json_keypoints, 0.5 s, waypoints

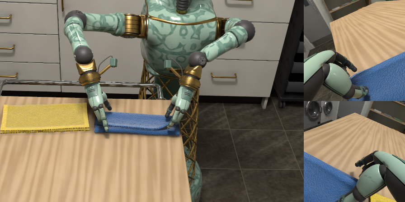R 504 -258 900, 3 41 -91, 100 -9 -1, 60, tips 13 -11 103, 13 87 105, 6 37 62. L 509 -74 902, 1 -42 -91, -100 -3 1, 24, tips 13 -14 104, 13 -65 105, 6 -36 62. Camera 1692 -258 1869, -79 9 -60, 5 100 7
{"right": {"points": [501.3, -307.6, 1009.5, 464.6, -254.4, 900.7, 544.2, -261.4, 899.9], "thumb": [12.7, -10.8, 103.0], "index": [12.8, 86.5, 104.7], "middle": [5.5, 36.7, 61.8]}, "left": {"points": [508.7, -23.7, 1010.7, 487.1, -74.4, 901.8, 531.6, -73.2, 901.5], "thumb": [12.6, -13.6, 104.4], "index": [12.9, -64.9, 105.1], "middle": [5.6, -36.5, 62.5]}}

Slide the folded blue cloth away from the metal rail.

{"right": {"points": [494.9, -289.3, 1031.2, 473.7, -226.5, 923.4, 551.4, -246.5, 926.4], "thumb": [12.7, -11.0, 102.8], "index": [13.0, 89.6, 103.2], "middle": [5.6, 36.0, 61.3]}, "left": {"points": [513.5, -9.1, 1041.3, 501.2, -61.1, 931.5, 546.2, -57.6, 934.1], "thumb": [12.6, -13.2, 104.4], "index": [12.9, -65.0, 105.1], "middle": [5.6, -36.5, 62.6]}}
